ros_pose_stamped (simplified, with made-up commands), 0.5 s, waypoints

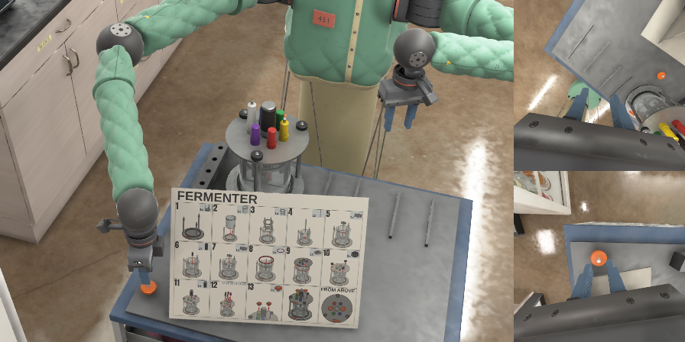R 1010 -272 76, 0 0 -100, -98 -22 0, 26. L 588 213 289, 0 0 -100, 46 -89 0, 40. Base. Camera 1897 184 1304, -71 -17 -68, -25 97 2
right_pose: {position: {x: 1.0104, y: -0.2716, z: 0.0764}, orientation: {x: -0.780, y: 0.626, z: 0.002, w: 0.001}}
right_gripper: {position: 0.0256}
left_pose: {position: {x: 0.5885, y: 0.2129, z: 0.2891}, orientation: {x: 0.972, y: 0.237, z: 0.000, w: 0.001}}
left_gripper: {position: 0.0398}
base: {forward: 0.0000, left: 0.0000, turn_left: 0.000}

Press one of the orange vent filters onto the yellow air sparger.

right_pose: {position: {x: 1.0110, y: -0.2706, z: 0.0510}, orientation: {x: -0.780, y: 0.626, z: 0.002, w: 0.001}}
left_pose: {position: {x: 0.5883, y: 0.2126, z: 0.2892}, orientation: {x: 0.972, y: 0.237, z: 0.000, w: 0.000}}
